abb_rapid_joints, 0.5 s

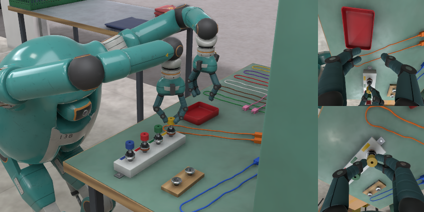R joints 140 19 -81 77 108 -88 40, 431 158 97, 0 0 -100, 67 75 1, 15, tips 0 -16 145, 12 18 146, -12 15 145. L joints 147 104 -101 118 -70 93 44, 428 346 120, 0 0 -100, 100 1 0, 46, tips 0 32 146, 12 -31 147, -12 -31 147. Torso joints 325. Base. Camera 1192 -771 704, -60 68 -42, 75 66 0
T_ROB_R: MoveAbsJ [140.4,19.1,-80.9,77.3,108.5,-88.4,40.0], vmax, fine, tool0;
T_ROB_R: g_MoveTo 15.3;
T_ROB_R: Set_thumb [0.0,-16.0,144.6];
T_ROB_R: Set_index [11.5,17.5,145.8];
T_ROB_R: Set_middle [-11.5,15.2,145.1];
T_ROB_L: MoveAbsJ [146.8,104.0,-101.2,118.4,-70.2,92.7,43.5], vmax, fine, tool0;
T_ROB_L: g_MoveTo 45.8;
T_ROB_L: Set_thumb [0.0,32.2,145.6];
T_ROB_L: Set_index [11.5,-30.7,146.6];
T_ROB_L: Set_middle [-11.5,-30.7,146.6];
Set_torso [325.0];
Set_base [0.0,0.0,0.0];

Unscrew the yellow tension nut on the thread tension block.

T_ROB_R: MoveAbsJ [137.4,18.8,-76.4,77.2,104.3,-91.9,-22.1], vmax, fine, tool0;
T_ROB_R: g_MoveTo 0.4;
T_ROB_R: Set_thumb [0.0,-1.8,138.6];
T_ROB_R: Set_index [11.5,6.2,141.7];
T_ROB_R: Set_middle [-11.5,5.6,142.2];
T_ROB_L: MoveAbsJ [146.9,103.9,-101.1,118.4,-70.2,92.8,43.6], vmax, fine, tool0;
T_ROB_L: g_MoveTo 45.7;
T_ROB_L: Set_thumb [0.0,31.6,145.8];
T_ROB_L: Set_index [11.5,-30.6,146.8];
T_ROB_L: Set_middle [-11.5,-30.6,146.8];
Set_base [-0.2,0.1,0.0];
